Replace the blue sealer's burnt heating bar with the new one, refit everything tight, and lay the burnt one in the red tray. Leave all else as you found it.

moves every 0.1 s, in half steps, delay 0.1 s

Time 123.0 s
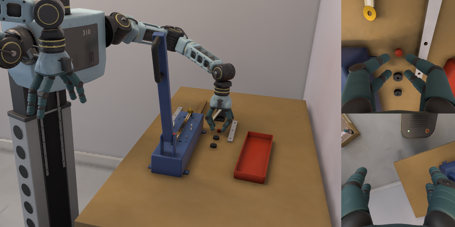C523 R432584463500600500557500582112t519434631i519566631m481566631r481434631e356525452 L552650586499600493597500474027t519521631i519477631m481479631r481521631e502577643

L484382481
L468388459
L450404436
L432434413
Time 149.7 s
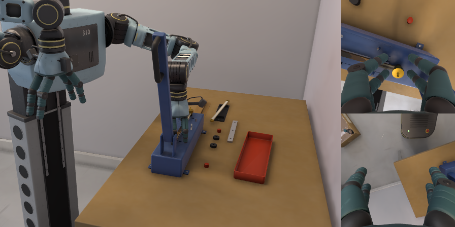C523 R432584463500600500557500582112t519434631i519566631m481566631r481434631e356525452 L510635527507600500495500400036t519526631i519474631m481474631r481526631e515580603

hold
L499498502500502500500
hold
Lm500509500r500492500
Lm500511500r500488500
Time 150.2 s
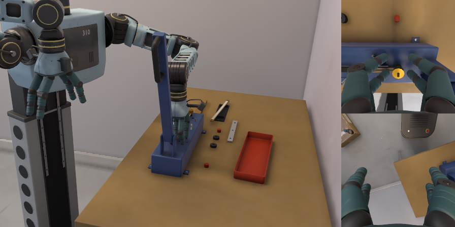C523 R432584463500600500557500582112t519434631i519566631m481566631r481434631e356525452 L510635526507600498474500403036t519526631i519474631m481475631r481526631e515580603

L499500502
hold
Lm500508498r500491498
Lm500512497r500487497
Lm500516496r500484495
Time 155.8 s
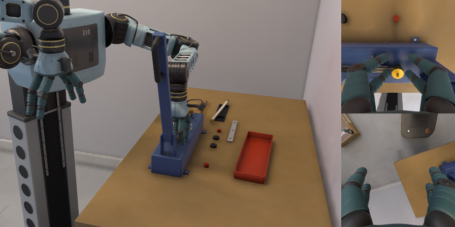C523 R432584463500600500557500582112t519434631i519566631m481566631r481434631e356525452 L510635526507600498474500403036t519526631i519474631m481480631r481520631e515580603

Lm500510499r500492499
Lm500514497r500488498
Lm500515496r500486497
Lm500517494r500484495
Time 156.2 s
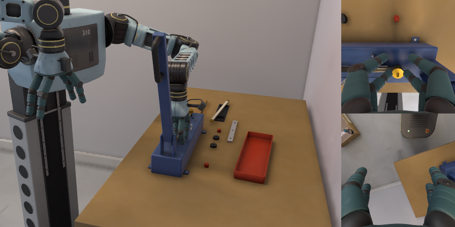C523 R432584463500600500557500583112t519434631i519566631m481566631r481434631e356525452 L510635526507600498474500403036t519526631i519474631m481482633r481518633e515580603

Lm500518493r500482493
hold
hold
L500500510500452500500
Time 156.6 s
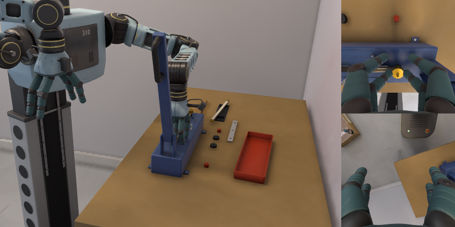C523 R432584463500600500557500582112t519434631i519566631m481566631r481434631e356525452 L510635526506600498474500403036t519526631i519474631m481482633r481517633e515580603

L499500519500404500500
L496500522500368500500
L492502524500358500500e496512502
L487500521500356500500
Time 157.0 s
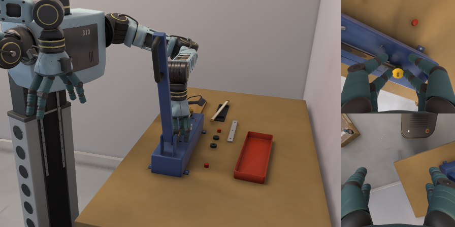C523 R432584462500600500557500582112t519434631i519566631m481566631r481434631e356525452 L510635528506600502529500404036t519526631i519474631m481482633r481517633e515581604

L484502518500356500500
L481500516502358501500
L479500512502358501500
L478500506502356501500
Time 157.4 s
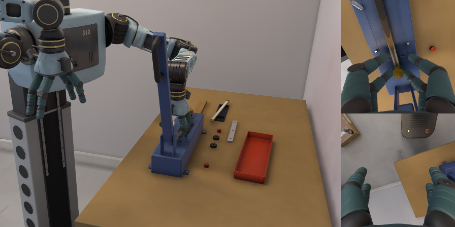C523 R432584463500600500557500583112t519434631i519566631m481566631r481434631e356525452 L508635531503600506592500460036t519526631i519474631m481483632r481518633e514584604

L476502502502356501500
L478502496500356500500
L479500492500358500500
L481500489500358500500
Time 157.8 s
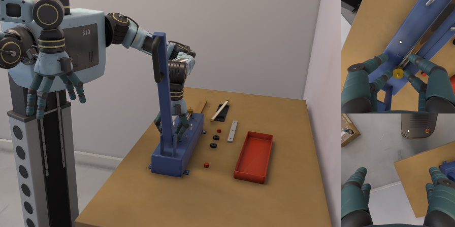C523 R432584463500600500557500582112t519434631i519566631m481566631r481434631e356525452 L504635531497600506589500545036t519526631i519474631m481483632r481518633e512588604

L485500487499364502500
L490498490499404502500
L495496496
L497494500
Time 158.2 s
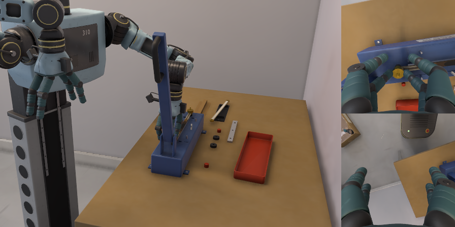C523 R432584463500600500557500582112t519434631i519566631m481566631r481434631e356525452 L502635529494600502538500593036t519526631i519474631m481483632r481518633e510592603

L498496503500498500500
L498496503
L498496503500500500500
hold
Lm500503499r500497499
L498498503m500501500r500499500
L498498503500508500500t500501500i500499500m500499500r500501500
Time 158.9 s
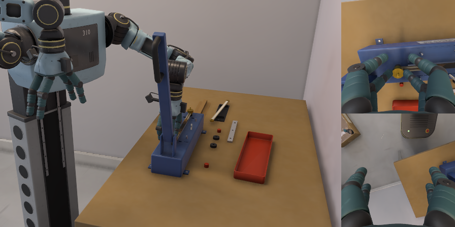C523 R432584462500600500557500582112t519434631i519566631m481566631r481434631e356525452 L502635529493600503535500594036t519526631i519474631m481482633r481518633e510592603

L501500508500548500500t500504500i500496500m500498500r500503500
L508500513500594500500t500501500i500499500m500498499
L514500515500628500500t500499500i500501500
L517500515500640500500m500492499r500508499
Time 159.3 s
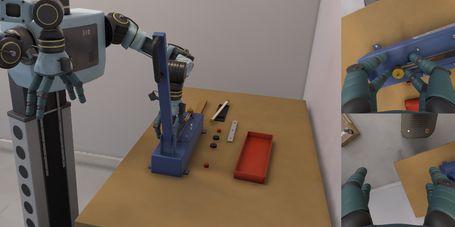C523 R432584463500600500557500583112t519434631i519566631m481566631r481434631e356525452 L502635530495600505565500576040t519528631i519472631m481479633r481521633e511591603

L519498511500642500500t500498500m500494499r500506498
L520498507500642500500i500501500
L519498501498644499500m500499499r500501499
L520500497498644499500
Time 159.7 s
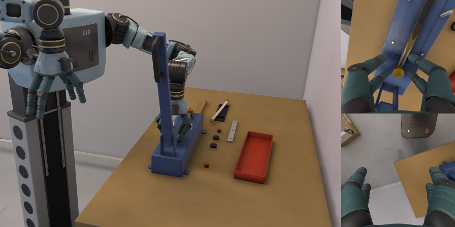C523 R432584463500600500557500582112t519434631i519566631m481566631r481434631e356525452 L506635531500600507600500500036t519526631i519474631m481474632r481526631e513587604

L519500494500644500500r500499500
L517498490500642500500
L512498487500642500500
L507500483498644499500
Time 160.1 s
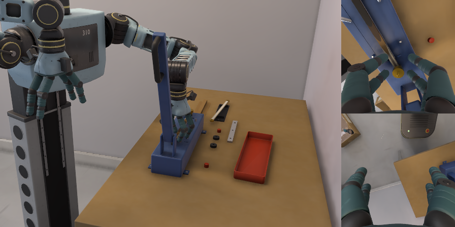C523 R432584463500600500557500582112t519434631i519566631m481566631r481434631e356525452 L509635530505600505565501424035t519526631i519474631m481474631r481526631e514583604

L504500481498644499500
L501504481498636499500
L499502487498594499500
L498502496498548499500
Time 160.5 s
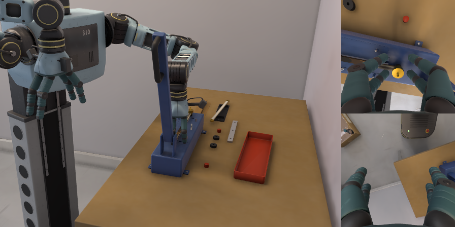C523 R432584463500600500557500582112t519434631i519566631m481566631r481434631e356525452 L510635526507600499486500401035t519526631i519474631m481474631r481526631e515580603

hold
L499498502
L499498502500500500500
Lm500508500r500493500
Lm500511500r500489500
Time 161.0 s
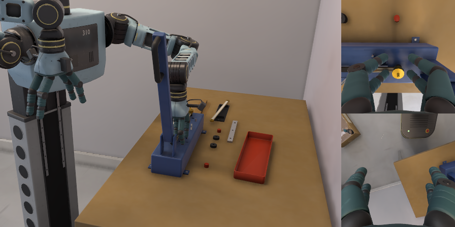C523 R432584463500600500557500582112t519434631i519566631m481566631r481434631e356525452 L510635526507600498474500403035t519526631i519474631m481474631r481526631e515580603

Lm500511500r500489500
Lr500493500
Lm500509499r500491499
Lm500513498r500487497
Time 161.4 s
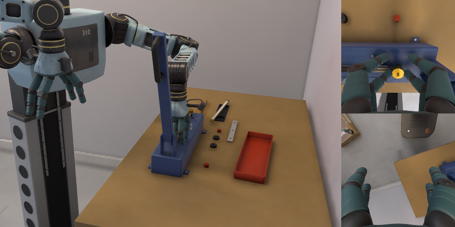C523 R432584463500600500557500582112t519434631i519566631m481566631r481434631e356525452 L510635526507600498474500403035t519526631i519474631m481481632r481519632e515580603

Lm500514497r500484495
Lm500517495r500482493
Lm500518493
Lr500482493
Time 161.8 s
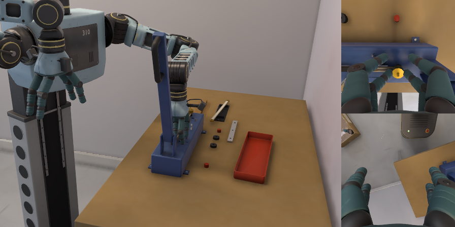C523 R432584463500600500557500582112t519434631i519566631m481566631r481434631e356525452 L510635526507600498474500403035t519526631i519474631m481482633r481518633e515580603

hold
hold
L500500510500452500500
L501500516500404500500
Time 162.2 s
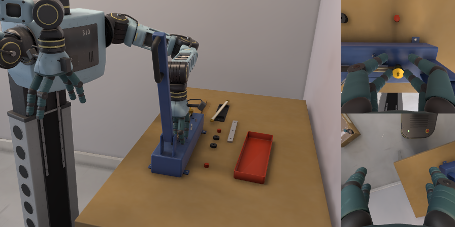C523 R432584463500600500557500582112t519434631i519566631m481566631r481434631e356525452 L510635526507600498474500403035t519526631i519474631m481483633r481518633e515580603

L497500520500368500500
L493500522500360500500e498508503
L489500522500356500500e496512502
L486500519500356500500
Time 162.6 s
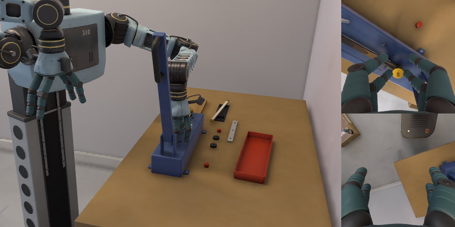C523 R432584463500600500557500582112t519434631i519566631m481566631r481434631e356525452 L510635529506600503539500408035t519526631i519474631m481483633r481518633e514582603

L482500514500356500500
L480500510500358500500
L478500506502358501500
L478500503502356501500
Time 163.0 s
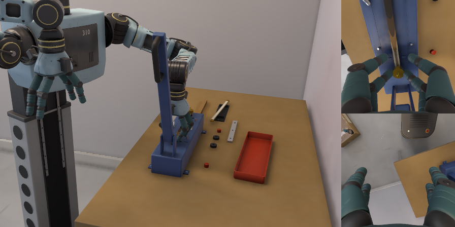C523 R432584463500600500557500582112t519434631i519566631m481566631r481434631e356525452 L507635531502600506596500471035t519526631i519474631m481483633r481518633e513585604

L478500496502356501500
L479500495500356500500
L481500489500356500500
L484500488500364500500
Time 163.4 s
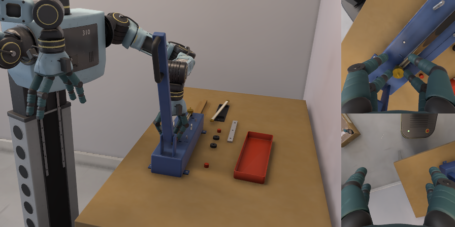C523 R432584462500600500557500582112t519434631i519566631m481566631r481434631e356525452 L503635531496600506584500554035t519526631i519474631m481483633r481518633e512589603

L490496490500406500500
L495494496500452500500
L497494500
hold
